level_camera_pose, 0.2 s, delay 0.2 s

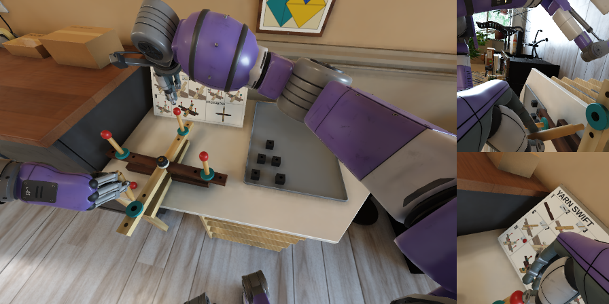R -171 291 429, 0 100 0, -32 0 95, 6, tips 15 37 124, 24 58 125, 6 57 125, -10 40 66. L -240 324 163, 30 71 64, -91 1 42, 2, tips 15 -34 124, 16 -58 125, 6 -44 63, -10 -42 56. Base. Head -18 53. Camera 500, 0 79 61, 100 0 0
R457573357500600500468500595006t500500500i500500500m500500500r500500500 L440581291530571564409501542002t500500500i500500500m500500500r500500500 B500500500 E500500

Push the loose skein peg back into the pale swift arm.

Rm500500501 L438582284537555575410500544000t501493498i501508498
